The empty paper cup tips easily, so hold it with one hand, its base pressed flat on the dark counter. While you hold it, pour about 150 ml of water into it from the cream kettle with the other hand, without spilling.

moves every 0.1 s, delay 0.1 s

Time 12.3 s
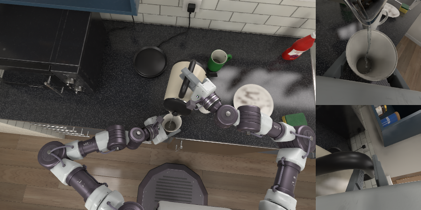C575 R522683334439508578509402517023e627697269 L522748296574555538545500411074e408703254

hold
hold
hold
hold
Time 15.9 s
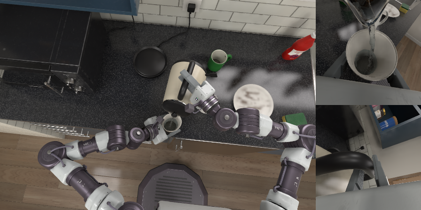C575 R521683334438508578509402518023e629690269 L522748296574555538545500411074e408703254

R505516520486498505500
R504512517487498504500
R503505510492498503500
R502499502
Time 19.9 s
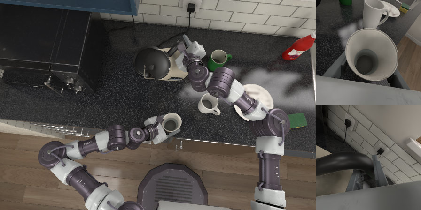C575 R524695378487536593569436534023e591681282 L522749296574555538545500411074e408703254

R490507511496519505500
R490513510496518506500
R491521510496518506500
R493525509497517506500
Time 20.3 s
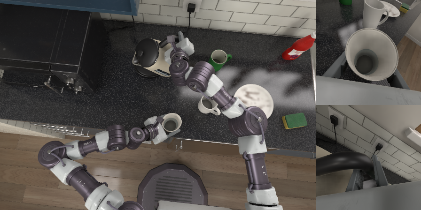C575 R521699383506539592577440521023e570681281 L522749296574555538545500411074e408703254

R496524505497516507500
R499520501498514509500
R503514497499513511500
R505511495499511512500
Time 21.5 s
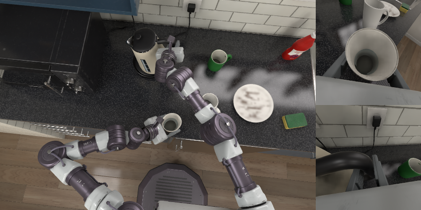C575 R522721385523550583596475488023e557690277 L522749296574556538545500411074e408703254

R502510496501501509500
R502509497501501508500
R502509497501500507500
R502508497501500506500
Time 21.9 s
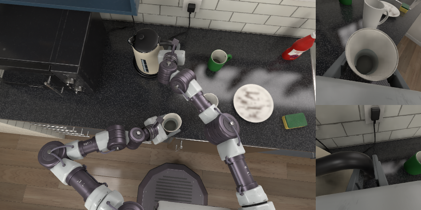C575 R523725385519551584598485487023e561695278 L522749296574555538545500411074e408703254

R503508496500500506500
R502508496500501506500
R502507497500500505500
R501506497501500504500
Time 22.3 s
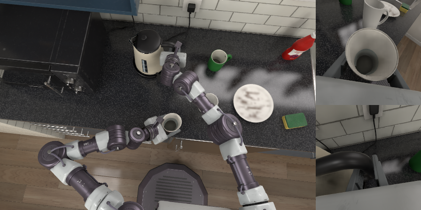C575 R523729385515552584599493486023e564698278 L522749296574556538545500411074e408703254

R501503497
hold
hold
R501497497
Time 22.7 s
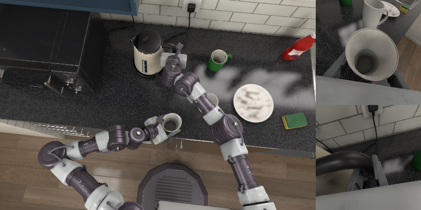C575 R523730385514552584599494486023e565699278 L522749296574555538545500411074e408703254

hold
hold
hold
R501496497
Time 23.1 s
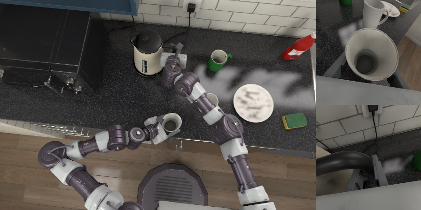C575 R523730385515552584599494486023e565699278 L522749296574555538545500411074e408703254

hold
hold
hold
R501496497500500500500
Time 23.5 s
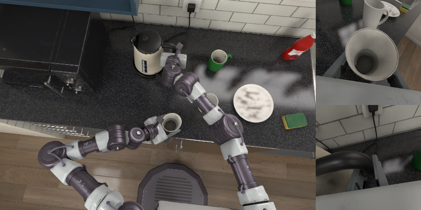C575 R523730385515552584599494486023e565699278 L522749296574555538545500411074e408703254

hold
hold
R502497497
hold
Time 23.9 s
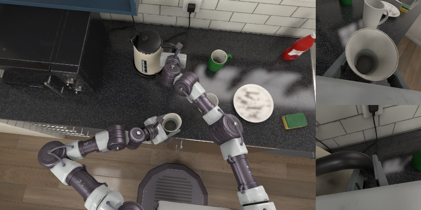C575 R523729385515552584599493486023e565699278 L522749296574555538545500411074e408703254

R502499497500500501524 L501499498500500500530
hold
hold
hold
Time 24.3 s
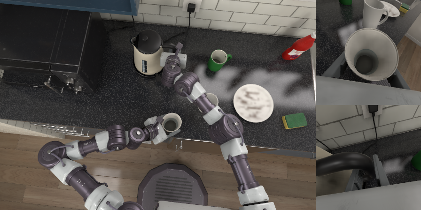C575 R523729385515552584599494486033e565699278 L522749296574555538545500411082e408703254

hold
hold
L501499499
hold
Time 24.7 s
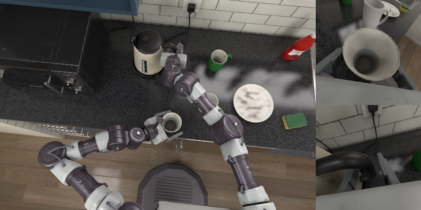C575 R523730385515552584599494486047e565699278 L522749296574555538545500411104e408703254

R501499496 L499496498
R500498493 L495492496
R499495487 L489487493
R498490480 L484482490500501501500
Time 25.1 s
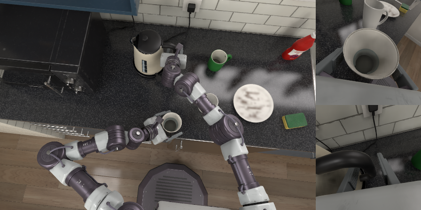C575 R523729383515552584599494486047e567700279 L520747295574555538545500411104e407701252

R498485474 L479479488500504501500
R497482472 L475477488500507500500
R497479472 L472478489500510500500
R496476473 L469476491500512500500
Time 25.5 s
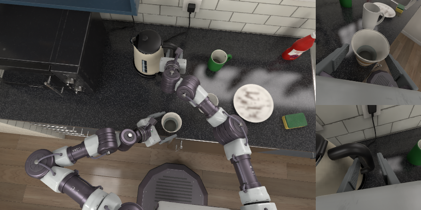C575 R522724375514552584599494487047e571704278 L512740292576556533540500408104e400693242

R497473476 L469475492500511500500
R498472480 L471472493500509500500
R499474483 L476473494500506500500
R500480487 L484477495
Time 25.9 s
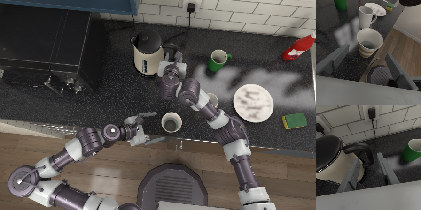C575 R520713366514552584599494487047e570706278 L499729289580556522527500404104e395686231

R500487492 L491485497
R500494496 L496492499500501500500
hold
hold
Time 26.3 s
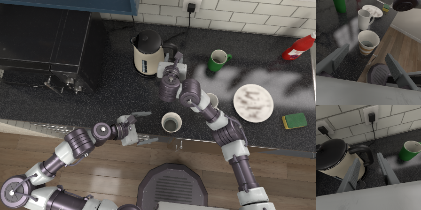C575 R520710364514552584599494487047e569705278 L496725288580556521526500403104e394684229

hold
L502499498
hold
R501498498
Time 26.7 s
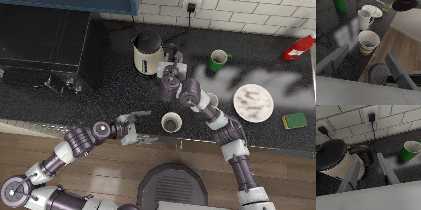C575 R520710364515552584599494486047e569705278 L497725288580556521525500403104e394684229

R501498498 L502500499
hold
hold
hold
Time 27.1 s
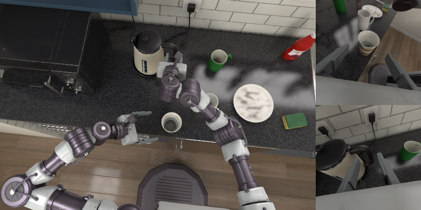C575 R520710364515552584599494486047e569705278 L497725288580556521525500403104e394685229

hold
hold
hold
hold
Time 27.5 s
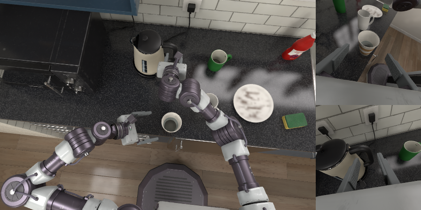C575 R520710364515552584599494486047e569705278 L497725288580556521525500403104e394685229

hold
hold
hold
hold
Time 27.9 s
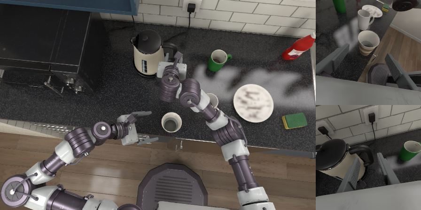C575 R520710364515552584599494486047e569705278 L497725288580556521525500403104e394685229

hold
hold
hold
hold
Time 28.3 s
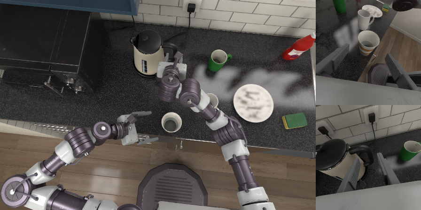C575 R520710364515552584599494486047e569705278 L497725288580556521525500403104e394685229

hold
hold
hold
hold
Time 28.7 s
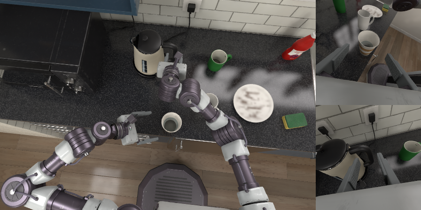C575 R520710364515552584599494486047e569705278 L497725288580556521525500403104e394685229

done
